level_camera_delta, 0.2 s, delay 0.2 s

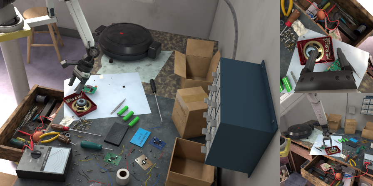R -229 852 988, -41 85 -33, -63 0 78, 55. Camera 926, 5 66 75, 100 -8 0

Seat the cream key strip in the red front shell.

R508450507500500500513
